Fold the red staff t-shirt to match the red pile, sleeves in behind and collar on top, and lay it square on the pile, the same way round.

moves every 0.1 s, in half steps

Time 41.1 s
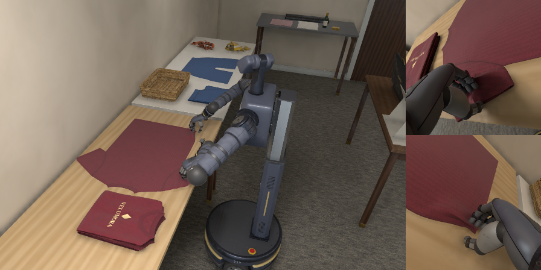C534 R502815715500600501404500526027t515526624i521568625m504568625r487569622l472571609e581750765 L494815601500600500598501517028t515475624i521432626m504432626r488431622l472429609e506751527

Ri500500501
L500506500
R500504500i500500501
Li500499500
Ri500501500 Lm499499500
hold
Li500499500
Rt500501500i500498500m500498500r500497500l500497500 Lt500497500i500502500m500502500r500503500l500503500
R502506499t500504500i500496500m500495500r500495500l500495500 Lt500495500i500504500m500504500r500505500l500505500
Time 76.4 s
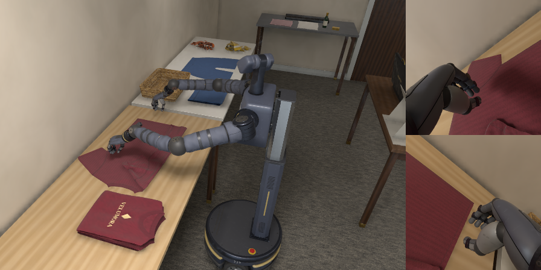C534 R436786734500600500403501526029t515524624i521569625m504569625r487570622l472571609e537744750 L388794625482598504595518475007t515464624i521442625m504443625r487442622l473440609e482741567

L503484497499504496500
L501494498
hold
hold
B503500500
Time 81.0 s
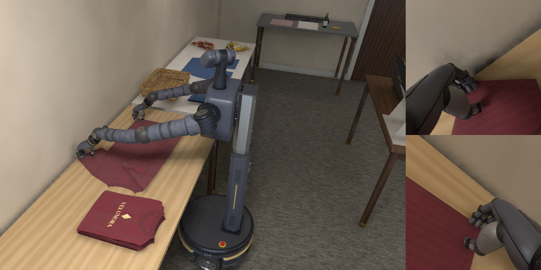C534 R399815744498600500404498527030t515524624i521569625m504569625r487570622l472571609e500757762 L340815636496600501596504473029t515475624i521432625m504431625r487431622l472429609e436747596

Rt500500501
L500506500
R500506500
R500508500 L500508500t501500500
hold
hold
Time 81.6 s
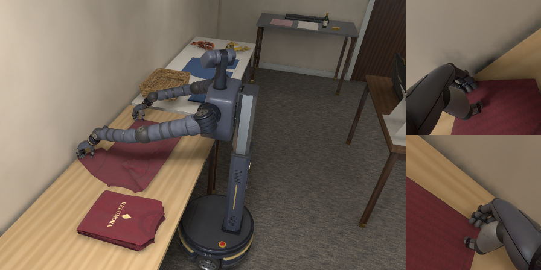C534 R399814744498600500404498527029t514525625i521569625m504569625r487570622l472571609e500757762 L341815636496600501596504473029t514475624i521432625m504431625r487431622l472429609e436747597

R502508501501500502500t501506500i500495500m500495500r500494500l500495500 L502508499t501496500i500505500m500505500r500506500l500505500
R504508501502500506500 L504508499
R506508498504500505500i500494500m500495500r500494500l500495500 L505508496t501496500i500505500r500506500l500505500
R506510498t500506500i500494500m500495500r500494500l500495500 L506508498t501496500i500505500m500505500r500506500l500505500
R506510498t500505500i500494500m500495500r500494500l500495500 L506508498t501497500i500505500r500506500l500505500
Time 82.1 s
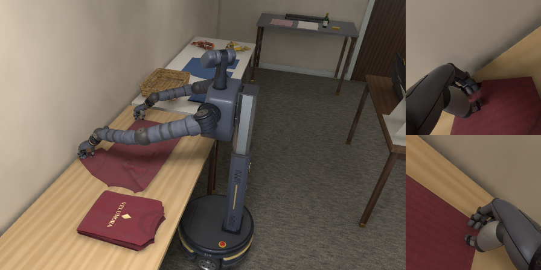C534 R400814744495600502404495527017t514530625i521562626m504563625r487563622l472565609e502757763 L342815636496600501596504473019t514470624i521437626m504436625r487438622l472435609e436747594

R506510500500500500500t501505500i500494500m500495500r500494500l500495500 L508508498t501497500i500506500m500505500r500506500l500505500
R506508500t501506500i500494500m500495500r500494500l500495500 L508510498t501497501i500506500m500505500r500506499l500505500
R506508500t501506500i500494500m500495500r500494500l500495500 L508510498i500506500m500505500r500506499l500505500
R504510501t501505500i500493500m500495500r500494500l500495500 L506512498499500498500t500497501i500506500m500505500r500506500l500505500
Rt500506500i500493499m500495500r500494499l501495500 Lt501496500i500507499m500505500r500505500l501505500
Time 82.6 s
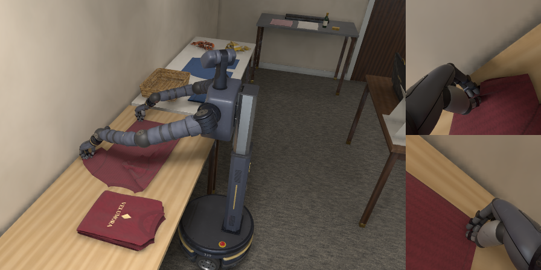C534 R402814743494600502404494527000t515539625i521553626m504554625r487552622l472556609e503758764 L343815636496600501596505473004t514464624i521446626m504445625r487449622l472444609e436748590

Rt500506500i500493498m500495500r500494499l501495500 Lt501496500i500507499m500505500r500505500l501505500
Rt500507500m500494500l500495500 Lt501495500i500507498m500505500l500505500
Rt500507499m500494500l500495500 Lt501494500m500505500l500505500
Rt501510496i499495498m501498499 Lt501499500i500502500m500505500
Rt503525490i498486494m501494496 Lt502485495i499510497m500504498
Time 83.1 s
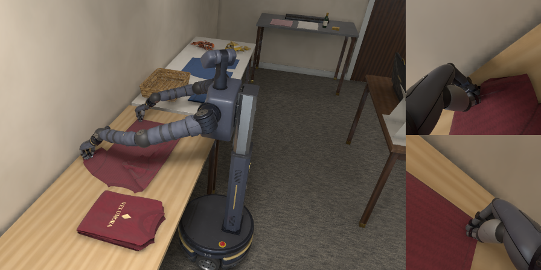C534 R402814743494600501404494527000t514543625i521550625m504549626r487547621l472550609e503758764 L343815636496600501596504473000t514462625i522449626m504451626r487453622l472451609e436748590

Rt505537482i497480490m501491494 Lt504472488i498517493m501507496
Rt505538481i496478489m501490495 Lt506461480i497522489m501509494
hold
R500508500t506531483
hold
hold
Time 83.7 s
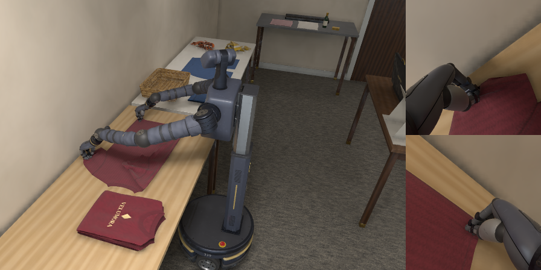C534 R402815743494600502404494527000t514550623i523550625m505548625r487547621l472549609e503758764 L344815636496600501596504473000t513459624i521448626m505451625r487453621l472451609e436748590

R498502501
R498498501
R500494500
R500490500
R498490501
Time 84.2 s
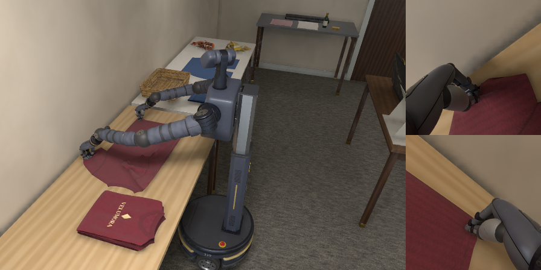C534 R402813743495600502404494527000t514550623i523550625m505549625r487547621l472549609e504757764 L343815636496600501596504473000t513459624i521449626m505451625r487453621l472451609e436748590

hold
R498500499
hold
Rt501493501i498501500m499502500r500504500l500504500
hold
Rt500493500i499500500
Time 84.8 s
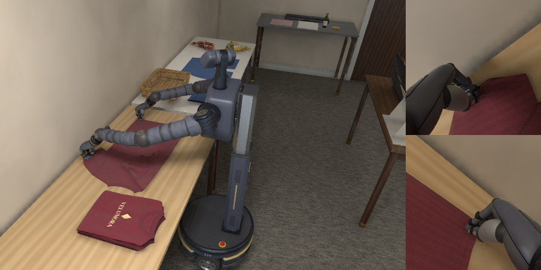C534 R402812743495600502404494527000t514547623i522553626m504549625r487550621l472552609e503757764 L343815636496600501596504473000t513459624i521449626m505451625r487453621l472451609e436748590

Rt500499499i500496499m499501500
R496502501t500499500i500497500m499502501
Rt501499500
Rt500498500i500499500
R498502499t500497500
Rt500498500
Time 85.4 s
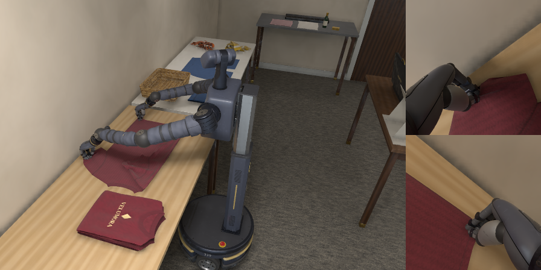C534 R402812743495600502404494527000t514546622i523552626m503549625r487551621l472553609e503757764 L343815636496600501596504473000t513459624i521449626m505451625r487453621l472451609e436748590

Rm499503501
R498500499t500492501i501506501m499508501r500507501l499506501
R496500499t500482501i501516501m498516501r500511500l499514501
R496498499499500498500t501478500i501522501m499519500r500516500l500519500
R496500499t501483501i499516501m500515500r501510500
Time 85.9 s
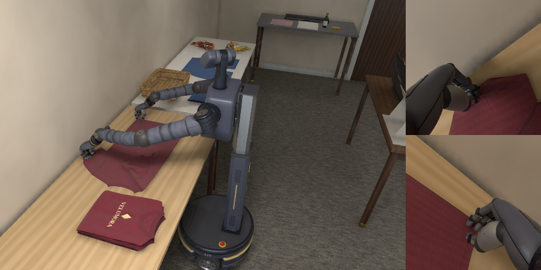C534 R401812743495600501404495527020t514530623i524565627m501564626r487561621l471566610e503757764 L343815636496600501596504473000t513459624i521449626m505451625r487453621l472451609e436748590

R496500499i498508499m502508499r500510500l501508499
Rt500497501r500506500
R498500499i499500499
R498500499499500498500t500501500m501500500
R496502499
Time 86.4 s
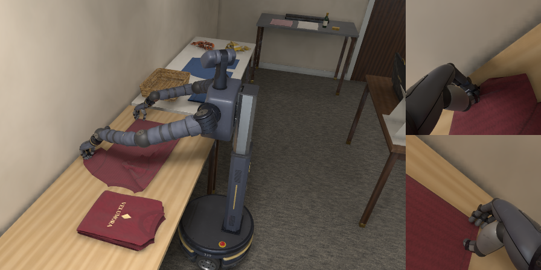C534 R401812743496600501404496527036t514521624i522572626m503572625r487572621l472574609e502757764 L343815636496600501596504473000t513459624i521449626m505451625r487453621l472451609e436748590

R496502499t501501500i499499499m501499500
hold
hold
R498504501
R498508501499500498500
R498512501
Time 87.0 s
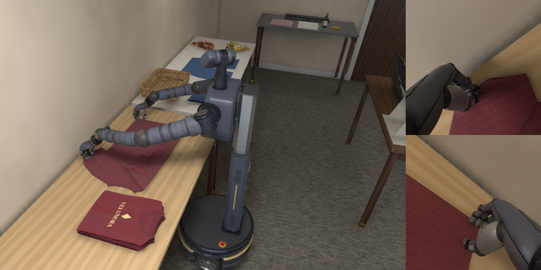C534 R401812743497600501404496527035t515522624i521571625m504571625r487572621l472574609e502757763 L343815636496600501596504473000t513459624i521449626m505451625r487453621l472451609e436748590

R498512499
hold
hold
hold
R498502501
R498504501
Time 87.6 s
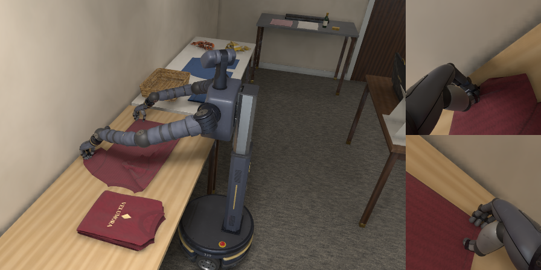C534 R401814743497600501404497527035t515522624i521571625m504571625r487572621l472574609e502757763 L343815636496600501596504473000t513459624i521449626m505451625r487453621l472451609e436748590

R498506501
hold
R498504501
R498506501
Rt500501500
R498508501
hold
hold
Lt507465481
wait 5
Rt499502501
hold
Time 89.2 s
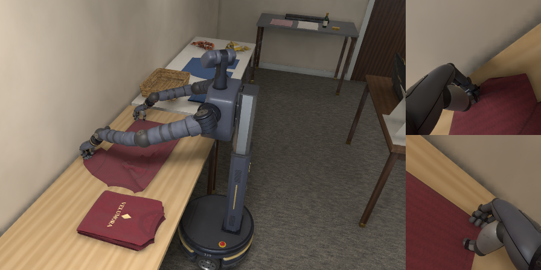C534 R401814743497600501404497527035t515522625i521571625m504571625r487572621l472574609e501758763 L344815636496600501596504473000t513458624i521448626m505450625r487453621l472451609e436748590

Rt500505500i500496500m500496500r500496500l500496500
R500510500t500507499m500495500r500495500l500495500 Lt507466482
R502510499t500508499i500495500m500495500r500495500l500495500
Ri500495500m500495500r500495500l500495500
R502508499i500495500m500495500r500495500l500495500
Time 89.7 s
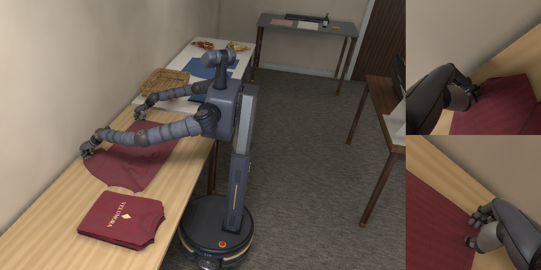C534 R401814742497600501404497527022t514528624i521565625m504565625r487565621l472567609e502758763 L344815636496600501596504473000t513458624i521448626m505450625r487453621l472451609e436748590

Rt501504500i500495500m500495500r500495500l500495500
R502510501t501504500i500495500m500495500r500495500l500495500
Rt501504500i500495500m500495500r500495500l500495500
R502510499t500505500i500495500m500495500r500495500l500495500
R502510499t500505500i500495500m500494500r500495500l501495500
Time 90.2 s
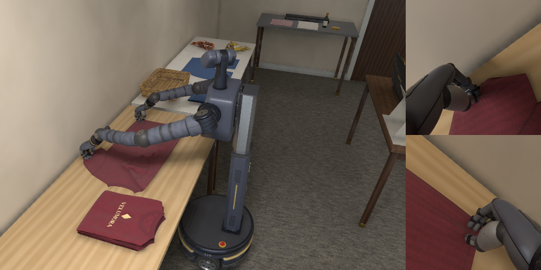C534 R402814742497600501404497527011t514532625i521558626m504558626r487557622l472559609e502758763 L344815636496600501596504473000t513458624i521448626m505450625r487453621l472451609e436748590

Rt501506500i500494500m500494500r500495500l501495500
R501510502t501506500i500494500m500494500r500495500l500495500
Rt501507499i500494499m500494499r500495500l500495500
R501512502t500507499i500493498m500493499r500495500l500495500
Rt500507499r500495500l500495500
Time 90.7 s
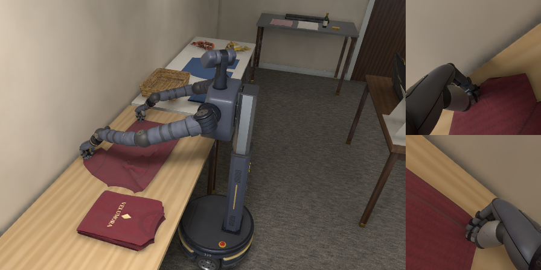C534 R402814742497600501404496527000t515536625i521550625m504550626r487550622l472551609e503758763 L344815636496600501596504473000t513458624i521448626m505450625r487453621l472451609e436748590

Rt501508498i500497499m500498499
Rt502522492i499490496m500494496
Rt504534484i498483492m501490494
Rt505536481i498481491m501489494
Rt505534482
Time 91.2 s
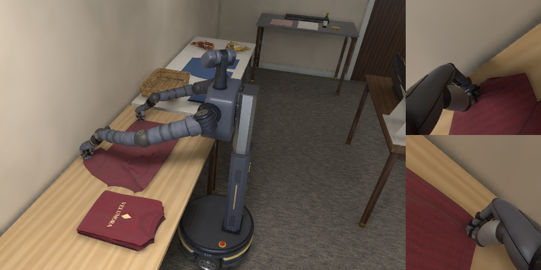C534 R402815742497600501404496527000t515543623i521549625m504550625r487547622l472549609e503758763 L344815636496600501596504473000t513458624i521448626m505450625r487453621l472451609e436748590

Rt505530483
hold
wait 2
R499496502
R501490502
R499486502
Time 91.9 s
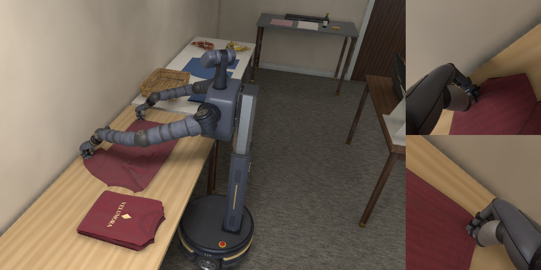C534 R403813742497600501404497527000t513545622i520550625m503550626r487547622l472549609e503758764 L343815636496600501596504473000t513458624i521448626m505450625r487453621l472451609e436748590

R498484501t506528485
hold
R498498501
hold
Ri498480491
hold
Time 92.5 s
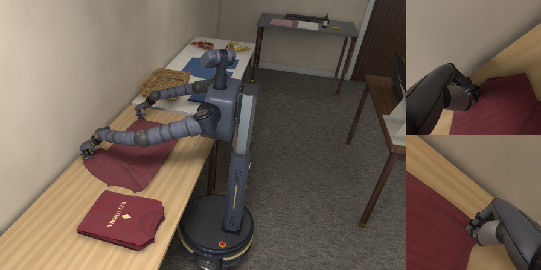C534 R403811742497600501404497527000t513546622i521550626m503550626r487547622l472549609e503757764 L343815636496600501596504473000t513458624i521448626m505450625r487453621l472451609e436748590

hold
Rt506528485m502488494
hold
R498504499t505518490i498490495m502495496r500505501l499505501
R498506499t503497499i500506500m501511500r499517502l498514501
R498506501t501478502i499520501m501518499r499520500l499522501
R498504501t501474503i499516500r501515499l501520499
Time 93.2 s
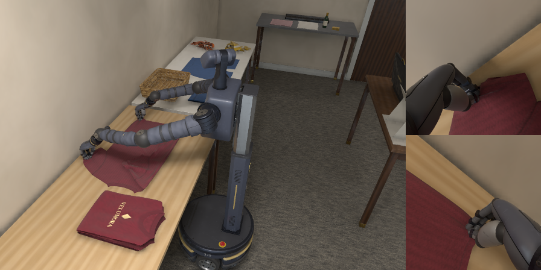C534 R402812742497600501404497527000t515542622i522555625m504559626r487561623l470562610e503757764 L343815636496600501596504473000t513458624i521448626m505450625r487453621l472451609e436748590

Rt500480503i499515500m500513500l502512499
Ri499508500r501506499
R494496502t500499500
R490492503i500502500
R488490503499500498500
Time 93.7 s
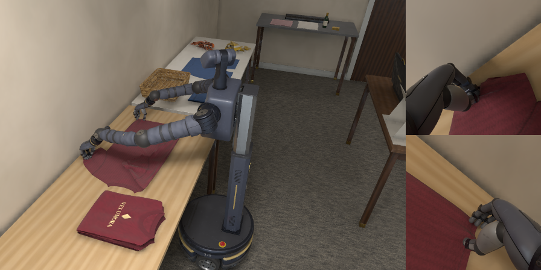C534 R402811743497600501404497527034t515522625i521571626m504571626r488571621l472573609e502757764 L343815636496600501596504473000t513458624i521448626m505450625r487453621l472451609e436748590

R488494503
R486496504
R486500504499498498500
R486502504
R486506504499500498500
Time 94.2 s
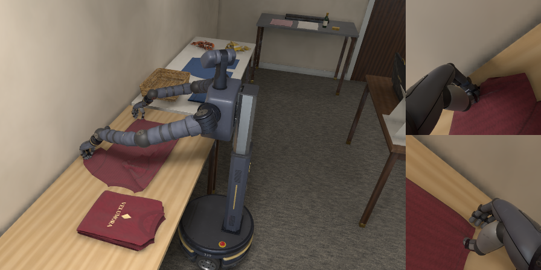C534 R399810743498600500403498526034t515523625i521571626m504572626r488572621l472573609e500756763 L343815636496600501596504473000t513458624i521448626m505450625r487453621l472451609e436748590

R488508503
R491510505499500498500
R493512504
R494514502
R498514499
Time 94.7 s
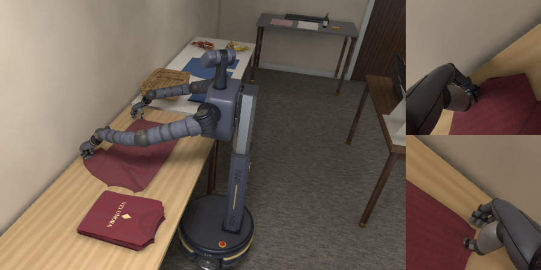C534 R397812744500600500403500526034t515523625i521571626m504572626r488572621l472573609e498756761 L343815636496600501596504473000t513458624i521448626m505450625r487453621l472451609e436748590

R498514499
R498510501
hold
R498502501
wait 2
R498506501
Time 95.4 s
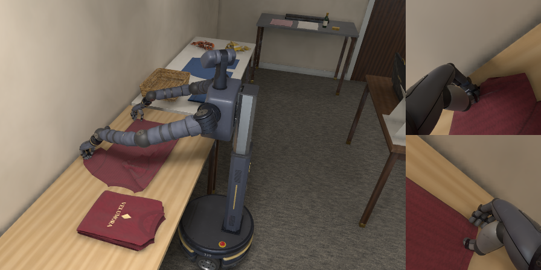C534 R397814744500600500403500526034t515523625i521571626m504572626r488572621l472573609e498757761 L343815636496600501596504473000t513458624i521448626m505450625r487453621l472451609e436748590

R498510501
R498512499
R498514501
R500516500
hold
R501514502
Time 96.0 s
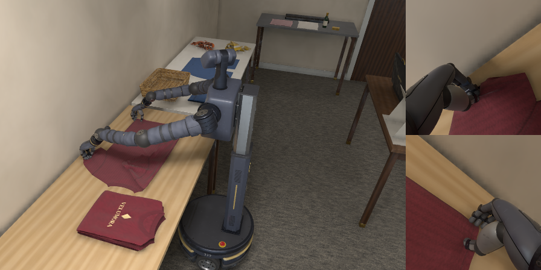C534 R397815744500600500403500526034t514522624i521571626m504572626r488572621l472573609e498758760 L344815636496600501596505473000t513458624i521448626m505450625r487453621l472451609e436748590

Rt502500500
hold
hold
Rt502500500
hold
hold
Rt502500500
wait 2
Rt501504501i500494500m500494500r500496500l500495500
hold
R502514499i500494500m500494500r500496500l500495500
Rt501506500i500494500m500494500r500496500l500495500
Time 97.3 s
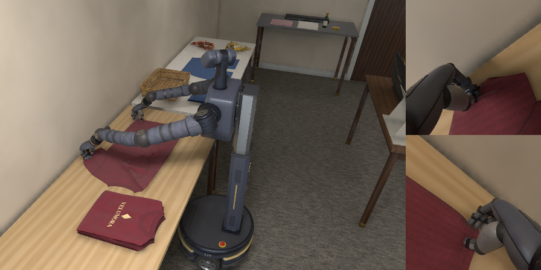C534 R397815744500600500403500526026t514524625i521565626m504565626r488567621l472568610e498758760 L344815636496600501596505473000t513458624i521448626m505450625r487453621l472451609e436748590

R502514501t501506500i500494500m500494500r500496500l500494500
R502514501t501507500i500494500m500494500r500496500l500494500
R502516499t501507499i500494499m500494499r500496500l501494500
R502516499t501502499i500494499m500494499r500496500l501494500 L499512498
R502516501i500494500m500494500r500496500l500494500
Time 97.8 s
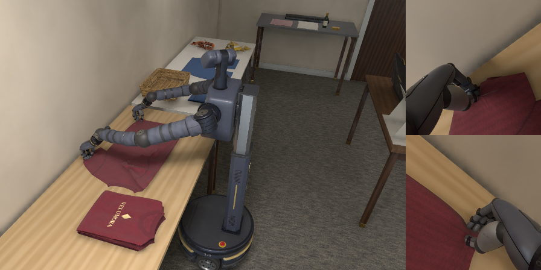C534 R398815744500600500403500526013t514528624i521556625m504556625r488561621l473559610e498758761 L344815636496600501596505473000t512457624i521448626m505449626r487453621l472451609e436748590

R502514501m500495500r500496500l500494500
Ri500495500m500495500r500496500l500494500
R502514499i500494499m500494500r500496500l500494500
Ri500494499m500495500r500496500l500495499
R500516500t501508499m500498499r500491500
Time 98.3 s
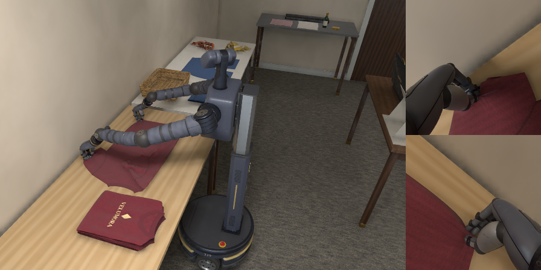C534 R398815744499600500403499526006t514529624i521549625m504549626r488555621l472550609e499758761 L344815636496600501596504473000t512457624i521448626m505449626r487453621l472451609e436748590

Rt503522493i498489495m500495496r500491500
Rt505535487i498483492m501491495
Rt505534485i498482491m501490495
hold
Rt505534485i499480490m501489495
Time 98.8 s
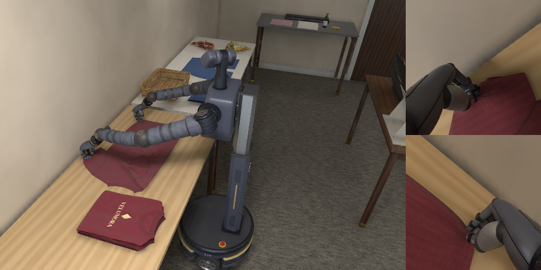C534 R398815743499600500403499526000t514534623i521549625m502548625r488547621l472549609e499758761 L344815636496600501596505473000t512457624i521448626m505449626r487453621l472451609e436748590

hold
hold
Rt505534484i498479489m499489494
hold
R500508500 L499498498499500496500
R502498501501502502500 L499478498498500494500
